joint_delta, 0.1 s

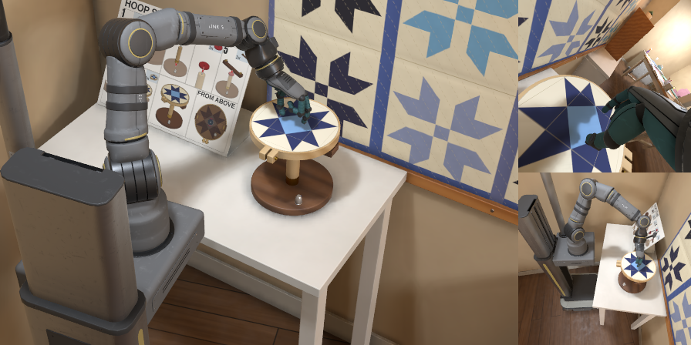R joints -37 24 -62 103 -19 58 91, 429 -205 232, 2 -3 -100, -21 -98 2, 29, tips 13 11 105, 13 68 105, 5 36 63. Torso joints 541. Base. Camera -1040 -696 1425, 70 27 -66, 37 -93 1

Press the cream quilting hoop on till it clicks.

R551542536465543502470499t500500500i500500500m500500500
